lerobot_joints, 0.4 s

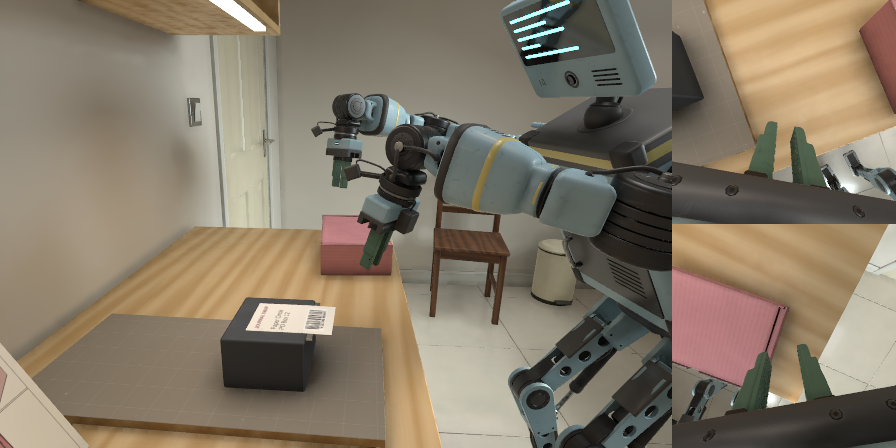R joints 132 40 -85 67 96 -94 2, 645 -307 1012, 12 13 -98, 44 -90 -6, 30. L joints 123 31 -80 80 84 -84 6, 646 151 964, 27 -17 -95, -68 -73 -6, 17. Torso joints 355. Base. Camera 789 809 1228, -12 -95 -29, -99 12 1
{"right_j1.pos": 131.5, "right_j2.pos": 40.2, "right_j3.pos": -85.1, "right_j4.pos": 67.0, "right_j5.pos": 96.3, "right_j6.pos": -94.4, "right_j7.pos": 2.5, "right_grip.pos": 27, "left_j1.pos": 122.5, "left_j2.pos": 30.6, "left_j3.pos": -79.6, "left_j4.pos": 80.4, "left_j5.pos": 84.1, "left_j6.pos": -84.1, "left_j7.pos": 5.9, "left_grip.pos": 15, "t1.pos": 355.0, "forward.pos": 0.0, "left.pos": 0.0, "turn_left.pos": 0.0}

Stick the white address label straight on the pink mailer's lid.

{"right_j1.pos": 131.4, "right_j2.pos": 39.7, "right_j3.pos": -84.9, "right_j4.pos": 64.4, "right_j5.pos": 96.3, "right_j6.pos": -94.7, "right_j7.pos": 2.2, "right_grip.pos": 27, "left_j1.pos": 122.3, "left_j2.pos": 37.5, "left_j3.pos": -81.8, "left_j4.pos": 90.6, "left_j5.pos": 72.9, "left_j6.pos": -78.2, "left_j7.pos": -0.5, "left_grip.pos": 19, "t1.pos": 354.8, "forward.pos": 0.0, "left.pos": 0.0, "turn_left.pos": 0.0}
